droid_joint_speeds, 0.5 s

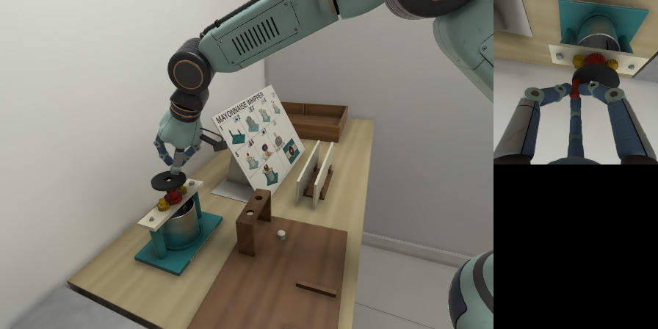R joints -22 33 73 -18 42 -48, 657 217 210, 46 1 -89, 16 98 9, 11, tips 0 -15 145, 12 6 144, -11 6 144. Torso joints 287. Base. Camera 170 538 498, 56 -68 -48, -79 -61 -6

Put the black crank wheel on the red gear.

[0.00, 0.03, 0.03, -0.02, -0.06, 0.03, 1.00, 0.000, 0.000, -0.002, 0.000, 0.000, 0.000, -0.002, 0.000, 0.002, 0.000, 0.000, 0.000, 0.000]
